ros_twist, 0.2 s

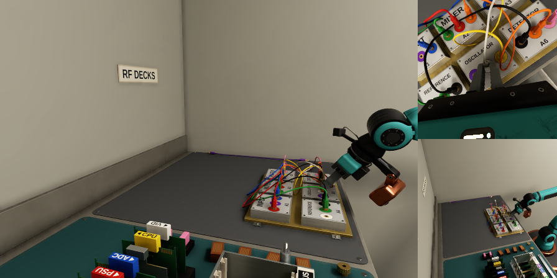R 463 -74 58, 55 -25 -80, -40 -92 1, 12. Base. Camera 520 740 342, 35 -92 -19, -93 -35 -1

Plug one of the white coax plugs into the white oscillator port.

twist: {linear: {x: 0.004, y: -0.002, z: -0.020}, angular: {x: 0.00, y: 0.00, z: 0.00}}
gripper: {position: 0.000}
cmd_vel: {linear: {x: 0.000, y: 0.000}, angular: {z: 0.00}}
